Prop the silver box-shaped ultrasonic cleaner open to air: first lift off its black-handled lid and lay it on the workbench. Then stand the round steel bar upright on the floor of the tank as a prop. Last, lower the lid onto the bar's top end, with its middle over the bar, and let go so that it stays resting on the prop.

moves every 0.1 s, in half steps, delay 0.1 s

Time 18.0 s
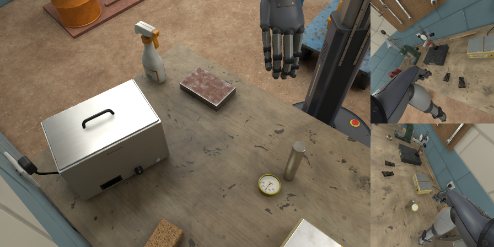C554 R537617376500600500505500400096t515488623i521606624m504606625r487607622l472604602e514551475 L638622340500600500495500600096t515512623i521394624m504394625r487393622l472396602e714594380

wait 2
Ri501500500r500489501l500498501
Ri502500500m501500500r500458494l502476507
Ri502500500m502500500r502437467l506446496
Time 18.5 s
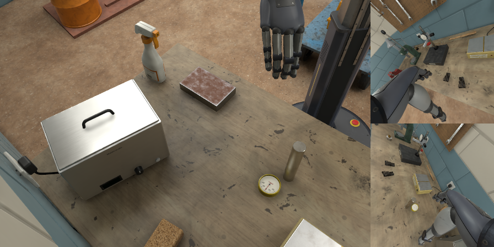C554 R537617376500600500505500400096t515488623i521606624m504606625r487604622l472604603e514551475 L638622340500600500495500600096t515512623i521394624m504394625r487393622l472396602e714594380

Rm502500500r503450448l507440468
Rl505463455
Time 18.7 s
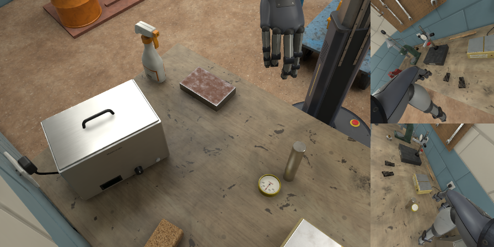C554 R537617376500600500505500400096t515488623i523605624m505606625r488561613l474576609e514551475 L638622339500600500495500600096t515512623i521394624m504394625r487393622l472396602e714594380

Rr501497480l501490465
Rl500500486
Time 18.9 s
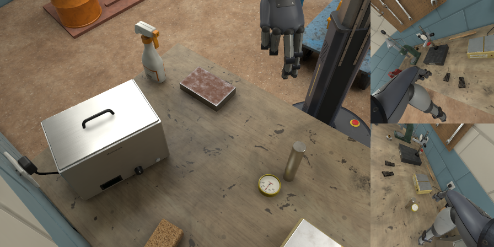C554 R537617376500600500505500400096t515488623i523606624m506606625r490539575l479538576e514551475 L638622340500600500495500600096t515512623i521394624m504394625r487393622l472396602e714594380

Rt500501500i500498501m500499500r500501495l500501494
R490502500499498502500t500509501i500488501m500491500
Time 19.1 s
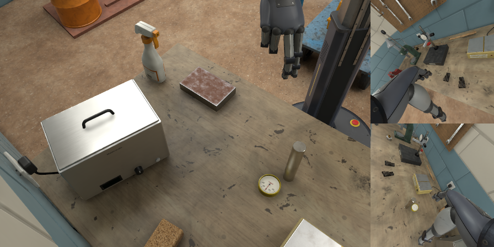C554 R537617376500600500505500400096t515488623i523606624m506606625r490539570l478539563e514551475 L638622340500600500495500600096t515512623i521394624m504394625r487393622l472396602e714594380

R474506500498498506500t500511501i500486501m500488500
R452512500497496510500t500514501i501489500m500488500
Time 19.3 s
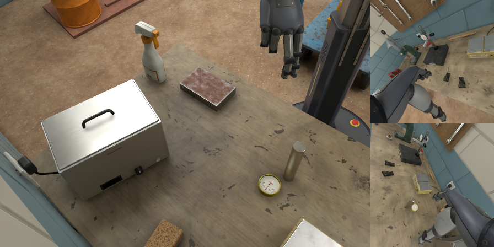C554 R535617376499600499506500400090t515493624i523597626m506601625r490540567l478539560e514551476 L638622339500600500495500600096t515512623i521394624m504394625r487393622l472396602e714594380

R428520501494492513500t500512500i501490500m500488500
R410524501493490515500t500513500i500489500m500488500
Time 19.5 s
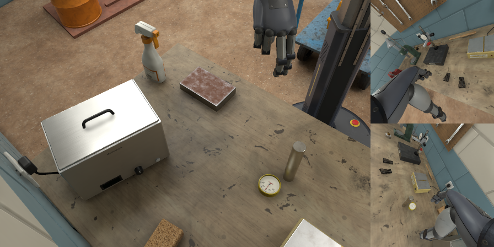C554 R531618376496600499507499400078t515500624i523591626m506595625r490540566l478539560e514552476 L638622339500600500495500600096t515512623i521394624m504394625r487393622l472396602e714594380

R403526500494490518500t500513500i500489500m500488500
R402526499494490521500t500512500i500489500m500488500
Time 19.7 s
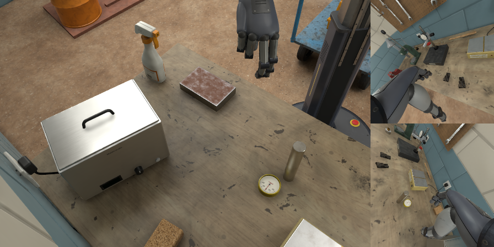C554 R519622375489599495511496401059t515509624i524583626m506585625r490540566l478539560e513556479 L638622339500600500495500600096t515512623i521394624m504394625r487393622l472396602e714594380

R402526499494490521500t500510500i500488500m500488500
R402524499492490519500t500509500i500492500m500488500
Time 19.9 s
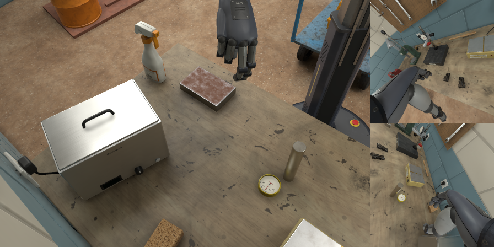C554 R511624375484599493514495401048t515515624i524578626m506579625r490540566l478539560e512557479 L638622340500600500495500600096t515512623i521394624m504394625r487393622l472396602e714594380

R400524500492490519500t500508500i500494500m500495500
R400526500492490519500t500503500m500496500
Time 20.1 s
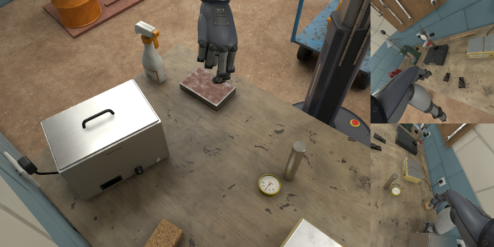C554 R497627375476597489519493402033t515522625i524570626m506570625r490540566l478539560e510563480 L638622339500600500495500600096t515512623i521394624m504394625r487393622l472396602e714594380

R402528502492490519500m500499500
R400526500493490522500t500505499i499495499m500495499r500500499l500500499
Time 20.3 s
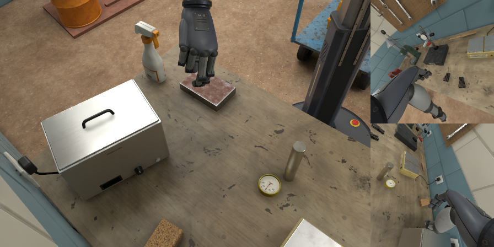C554 R489629375472595486522493403029t515525625i524568626m506569625r490540566l478539560e509565480 L638622339500600500495500600096t515512623i521394624m504394625r487393622l472396602e714594380

R400526500493490522500t500501500i500499500m500499500r499500500l501500500
R402526499492490519500t500501500r499500500
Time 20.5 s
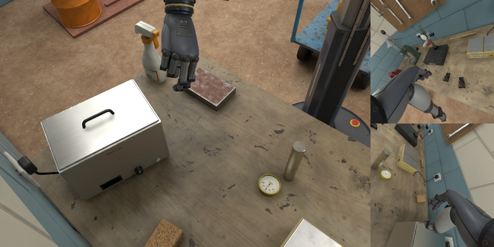C554 R478632375465592482527492404027t515525624i524567626m506567625r490540566l478539560e508570480 L638622340500600500495500600096t515512623i521394624m504394625r487393622l472396602e714594380

R400526500492490519500r500500501
R400526500494488521500i500501500
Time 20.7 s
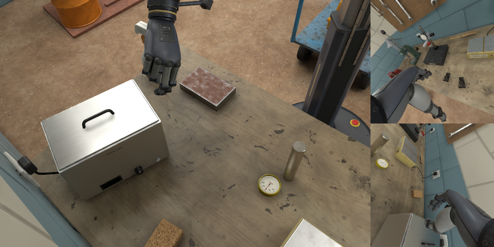C554 R467635374460589478531491405025t515526624i524566626m506567625r490540566l479539560e506576478 L638622339500600500495500600096t515512623i521394624m504394625r487393622l472396602e714594380

R400526500494488521500
R405526501494490521500
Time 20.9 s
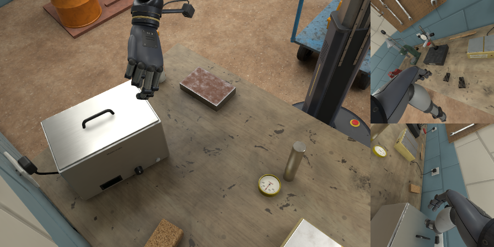C554 R456637374455586475535491407026t515526624i524567626m506567625r490540567l479539560e504582476 L638622339500600500495500600096t515512623i521394624m504394625r487393622l472396602e714594380

R410524501494492518500r500500499
R429518500495492516500
